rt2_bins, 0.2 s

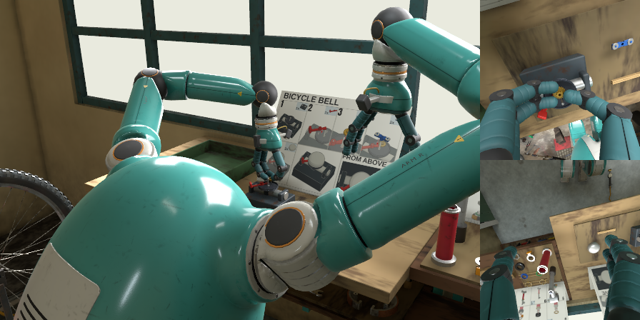R 405 -172 282, 0 0 -100, 0 100 0, 126, tips 0 -75 146, 12 74 147, -12 74 147. L 498 215 88, -2 -13 -99, -14 -98 13, 6, tips 0 13 130, 12 -10 131, -12 -10 131. Base. Camera -365 -621 603, 63 70 -35, 74 -68 -3

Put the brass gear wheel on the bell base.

0 128 128 128 128 128 128 0 128 128 128 128 128 128 128 128 128 128 128 124 128 128 128 255 128 128 128 128 128 128 128 128 128 128 128 128
